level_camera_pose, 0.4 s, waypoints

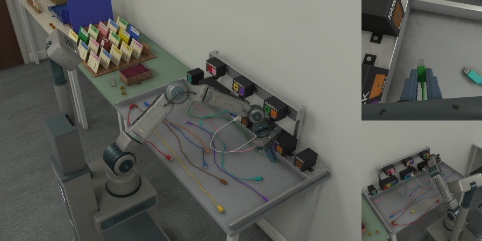R 386 1225 1284, 37 86 -34, -65 -2 -76, 13. Base. Camera 1279, -1 62 79, 100 2 0
R597806571537586466435498424013 B500500500

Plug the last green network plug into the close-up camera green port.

R589784576548587488479498402000 B500500501
